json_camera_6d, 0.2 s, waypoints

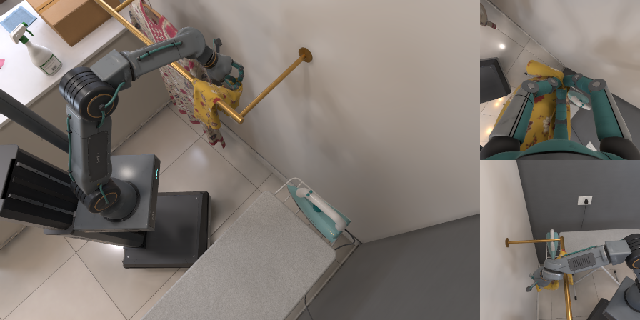R -13 -281 1061, 53 22 82, 74 36 -57, 2, tips 0 -3 145, 9 9 144, -9 8 143. Camera 2085, -7 -34 -94
{"arm": {"position": [-0.013, -0.281, 1.061], "rotation": [0.417, -0.908, -0.025, 0.741, 0.356, -0.570], "gripper": 0.002, "thumb": [0.000, -0.003, 0.145], "index": [0.009, 0.009, 0.144], "middle": [-0.009, 0.008, 0.143]}}

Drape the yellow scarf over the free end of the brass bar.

{"arm": {"position": [-0.012, -0.282, 1.061], "rotation": [0.417, -0.909, -0.024, 0.741, 0.355, -0.570], "gripper": 0.004, "thumb": [0.000, -0.015, 0.150], "index": [0.016, 0.010, 0.148], "middle": [-0.017, 0.009, 0.147]}}
